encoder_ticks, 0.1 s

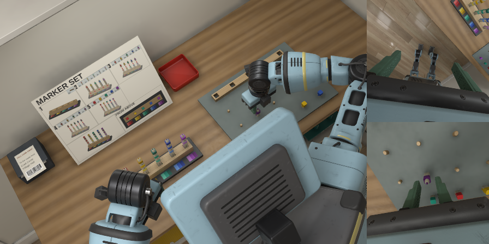R joints 103 96 -85 115 87 -80 50, 361 -511 63, 1 0 -100, -50 -87 0, 32. L joints 153 17 -81 85 -57 110 -103, 422 54 423, 0 0 -100, 0 -100 0, 110. Torso joints 390. Base. Camera 92 228 1481, 30 -36 -88, -89 -43 -13
3216,3135,1084,3359,3036,1138,2615,32,3786,2247,1129,3020,1401,3300,872,110,390,0,0,2048

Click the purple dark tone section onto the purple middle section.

3189,3126,1065,3352,3016,1181,2620,32,3786,2247,1129,3020,1402,3300,872,110,390,0,0,2048
